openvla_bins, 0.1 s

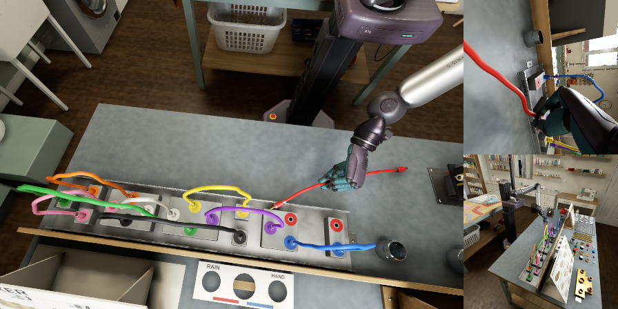R 259 82 588, -64 42 64, 18 89 -41, 0, tips 16 37 125, 16 53 126, 6 45 63, -10 43 56, -22 41 51. Base. Camera 1506, 1 -42 -91

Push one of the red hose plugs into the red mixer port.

117 116 135 128 133 138 0 128 128 128 128 128 128 128 128 128 128 128 128 128 128 128 128 128 128
